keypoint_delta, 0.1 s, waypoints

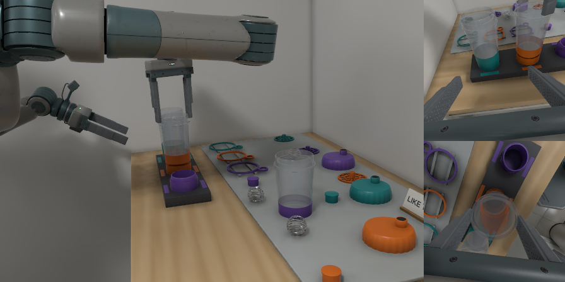R -128 230 1155, 0 100 0, -89 0 -46, 85. L -302 295 1236, 85 50 17, 19 0 -98, 128. Base. Camera 427, -2 26 96, 100 7 0

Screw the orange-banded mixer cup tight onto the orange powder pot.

R500504499501500456497500545 L500500500500500499500500499 B500500500
